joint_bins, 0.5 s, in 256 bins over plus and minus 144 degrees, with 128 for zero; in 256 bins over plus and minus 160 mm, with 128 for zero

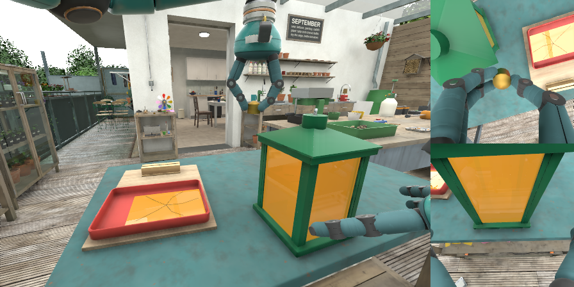R joints 43 44 -42 113 -137 48 -75, 511 -35 100, 55 62 -57, 75 -66 1, 126, tips 0 -102 125, 12 102 129, -12 102 129. L joints 95 43 -58 65 -94 104 154, 577 165 252, 0 0 -100, -38 92 0, 18, tips 0 19 145, 12 -15 146, -12 -16 146. Torso joints 478. Base. Head 29 16. Camera 190 45 279, 84 46 -28, 48 -88 0

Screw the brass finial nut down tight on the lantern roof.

128 128 129 128 128 129 128 255 128 128 128 128 128 128 128 128 128 136 117 125 117 130 128 134 5 128 128 128 128 128 128 128 128 128 128 128 128 128 128 128
